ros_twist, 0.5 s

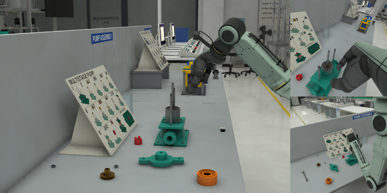R 512 -98 215, 40 7 -91, 19 -98 0, 17, tips 19 31 149, 20 81 150, 8 53 89, -13 48 79. Base. Camera 432 1219 448, 18 -96 -20, -98 -18 -1

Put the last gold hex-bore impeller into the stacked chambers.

twist: {linear: {x: 0.123, y: 0.196, z: -0.013}, angular: {x: -0.07, y: 0.21, z: 0.46}}
gripper: {position: 0.012}
thumb: {thumb_x: -0.003, thumb_y: 0.006, thumb_z: 0.000}
index: {index_x: -0.001, index_y: -0.006, index_z: 0.000}
middle: {middle_x: -0.001, middle_y: 0.001, middle_z: 0.001}
ring: {ring_x: 0.000, ring_y: 0.002, ring_z: 0.001}
cmd_vel: {linear: {x: 0.000, y: 0.000}, angular: {z: 0.000}}
